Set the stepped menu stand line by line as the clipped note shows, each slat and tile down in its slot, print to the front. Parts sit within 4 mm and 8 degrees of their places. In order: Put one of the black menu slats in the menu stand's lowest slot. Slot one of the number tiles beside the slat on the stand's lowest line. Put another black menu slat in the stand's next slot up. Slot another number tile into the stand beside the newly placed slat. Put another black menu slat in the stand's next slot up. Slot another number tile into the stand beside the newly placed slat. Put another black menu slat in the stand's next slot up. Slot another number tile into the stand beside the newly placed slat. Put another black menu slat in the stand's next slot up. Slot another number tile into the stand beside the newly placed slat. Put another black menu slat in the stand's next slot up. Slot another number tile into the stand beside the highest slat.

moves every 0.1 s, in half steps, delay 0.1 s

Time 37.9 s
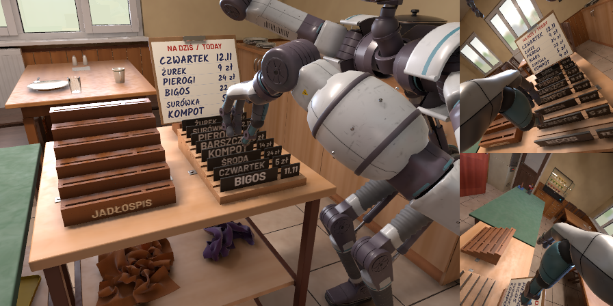C525 R461486508500600500404500471119t521486652i530630654m506630655e510504602 L507578442487598517554522419024t521464653i534420655m509420654e601581344

L508528591494522494500
L507526580495522496500
L506520570495522496500
L505516556496514497500
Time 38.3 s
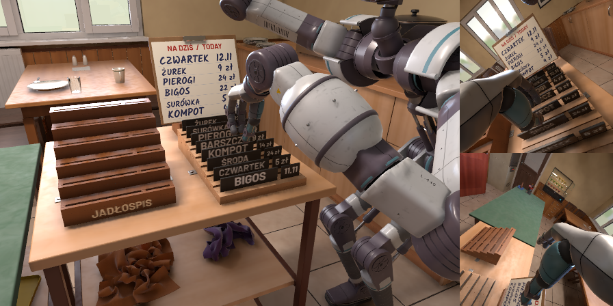C525 R461486508501600500404500471119t521486652i530630654m506630655e510504602 L509583458492599515542517411024t521464653i534420655m509420654e590584350

L506514545
L504514529
L503512514
L500510504
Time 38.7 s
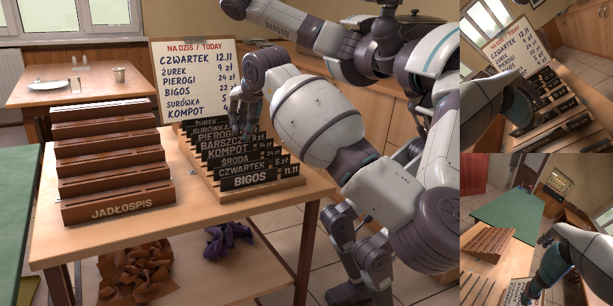C525 R461486508500600500404500471119t521486652i530630654m506630655e510504602 L510586467494599514539515409024t521464653i534420655m509420654e583587355

L500508500
hold
hold
hold
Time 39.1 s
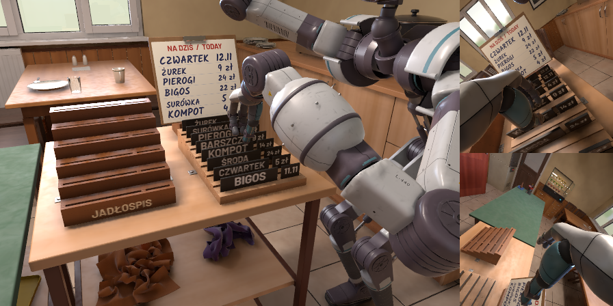C525 R461486508500600500404500471119t521486652i530630654m506630655e510504602 L510587467494599514539516409024t521464653i534420655m509420654e583588355

L502512499t500496500i500503500m500503500
L504526498t500494500i500505500m500504500
L502532499i500505500m500504500
L500530500t500495500i500505500m500504500
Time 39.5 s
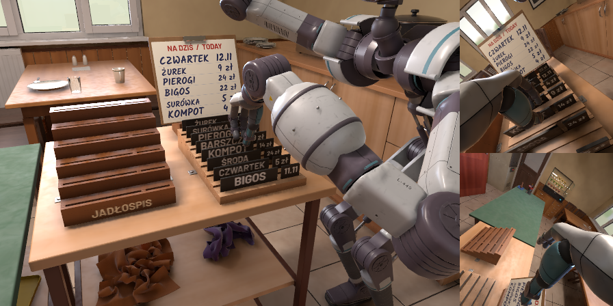C525 R461486508500600500404500471119t521486652i530630654m506630655e510504602 L510591466494599514539516409016t522460653i534423655m509423654e585589355

L500520500t500495500i500505500m500504500
L500508500t500495500i500505500m500504500
L500502500t500495500i500505500m500505500
Lt500495500i500505500m500505500
